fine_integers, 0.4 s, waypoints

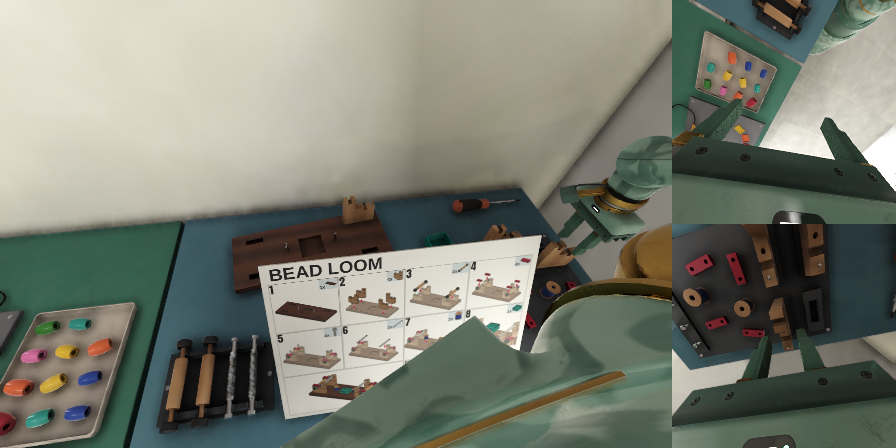R 168 -663 102, 0 0 -100, 92 -40 0, 36. L 342 310 310, -7 0 -100, -99 16 7, 110. Base. Head -31 50. Camera 104 -39 612, 55 -32 -77, -51 -86 0
16787,-66345,10157,-26222,-17254,46,3583,34152,31016,31019,20071,-23532,-698,11000,0,0,0,-5354,8808

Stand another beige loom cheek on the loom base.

16741,-66113,2988,-26188,-17315,53,3583,34166,30997,31014,20071,-23530,-703,11000,-1,4,1,-5370,8793
